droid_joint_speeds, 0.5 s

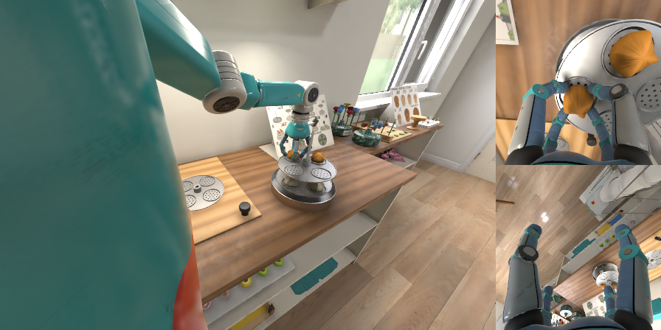R joints 92 33 -49 93 98 -115 -8, 413 -73 505, 0 0 -100, 0 100 0, 126, tips 0 -73 123, 72 0 123, 0 72 123, -72 0 123. L joints 45 39 -23 45 -131 86 -43, 548 470 132, 0 1 -100, 75 -66 -1, 43, tips 0 28 123, 29 0 123, 0 -29 123, -28 0 123. Torso joints 612. Base. Head 60 32. Camera 121 78 428, 42 74 -53, 87 -50 0

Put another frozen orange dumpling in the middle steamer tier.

[0.00, 0.00, 0.00, 0.00, 0.00, 0.00, 0.00, 0.00, 0.000, 0.000, 0.000, 0.000, 0.000, 0.000, 0.000, 0.000, 0.000, 0.000, 0.000, 0.000, 0.00, 0.00, 0.00, -0.01, 0.00, 0.00, 0.00, 0.62, 0.000, 0.011, -0.001, 0.010, 0.000, 0.002, 0.000, -0.012, 0.001, -0.013, 0.000, 0.000, 0.000, 0.000, 0.000, 0.000, 0.00, 0.00]
